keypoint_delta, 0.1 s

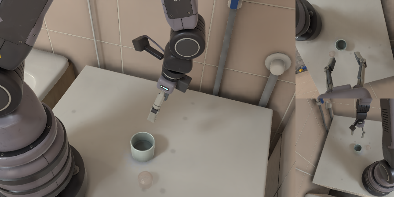R 24 493 456, -21 97 11, 41 -2 91, 56. Camera 669, 0 72 69, 100 0 0

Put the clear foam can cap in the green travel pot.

R499541459478494511482494509
